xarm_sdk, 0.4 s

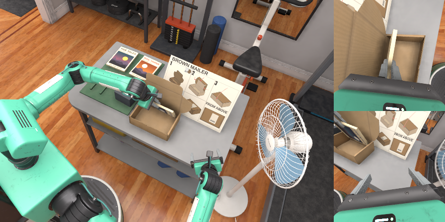R 617 -407 155, 66 51 -55, 72 -64 26, 110. L 654 -57 160, 46 -23 -86, -88 -25 -41, 10. Base. Camera 107 -532 1192, 45 33 -83, 68 -73 7
right.set_servo_cartesian([616.7, -406.6, 154.7, 154.5, -52.2, 69.0])
right.set_gripper_position(850)
left.set_servo_cartesian([654.4, -57.1, 160.2, -154.6, -18.3, -82.8])
left.set_gripper_position(81)
base.move(0.0, 0.0, 0.0)

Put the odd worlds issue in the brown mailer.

right.set_servo_cartesian([616.6, -406.9, 154.7, 154.4, -52.2, 69.0])
left.set_servo_cartesian([653.9, -56.0, 123.8, -150.1, -17.5, -84.1])
left.set_gripper_position(0)
